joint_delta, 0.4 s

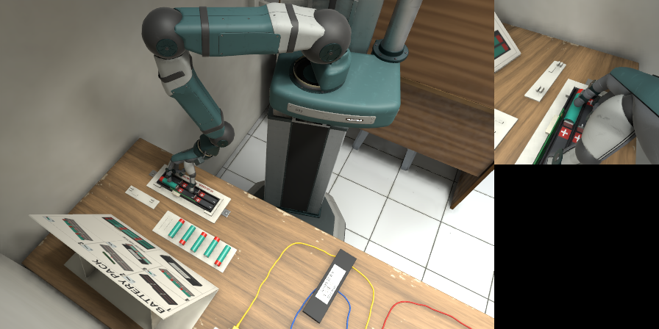R joints 69 76 125 -62 50, 233 -361 843, 52 -7 -85, -30 -95 -10, 49, tips 15 2 124, 18 88 126, 7 44 74. Torso joints 838. Base. Camera 756 -7 1832, -54 -14 -83, -22 98 -2

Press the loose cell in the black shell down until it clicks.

R479427519632574504t500500500i493507499m500500500 B500500500
